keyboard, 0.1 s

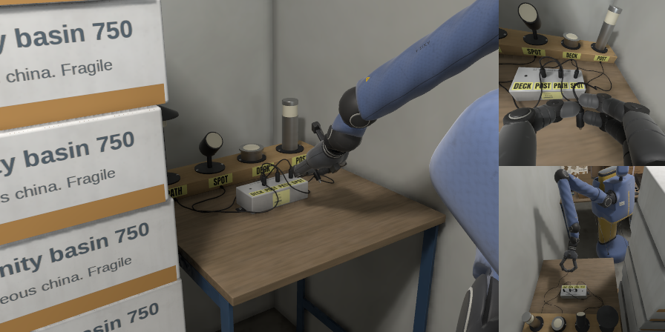R 167 540 1343, -16 62 77, 93 -18 34, 1, tips 0 -15 158, 15 4 160, -15 13 161. Base. Camera 671, -1 37 93, 100 2 0

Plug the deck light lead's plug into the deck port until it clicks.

> a20 r2 s1 i4 e1 j1 x1 thumb 0 2 -1 index 0 -2 -1 middle 0 -2 -1
